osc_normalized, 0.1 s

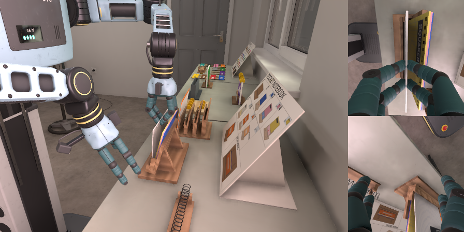R 366 -105 111, 25 28 -93, -75 66 0, 112, tips 19 -66 131, 19 66 131, -19 66 131, -19 -66 131. L 424 82 153, -3 -1 -100, 100 0 -3, 0, tips 19 6 129, 19 -5 129, -19 -5 130, -19 6 130. Base. Camera 603 -532 434, -20 90 -39, 97 23 1

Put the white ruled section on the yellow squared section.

[0.000, 0.000, 0.000, 0.000, 0.000, 0.000, -1.00, 0.000, 0.000, 0.000, 0.000, 0.000, 0.000, 0.000, 0.000, 0.000, 0.000, 0.000, 0.000, 0.000, 0.000, 0.012, 0.000, 0.000, 0.000, 1.00, 0.000, 0.081, 0.037, 0.000, -0.119, 0.075, 0.000, -0.131, 0.075, 0.000, 0.137, 0.094, 0.000, 0.000, 0.000]
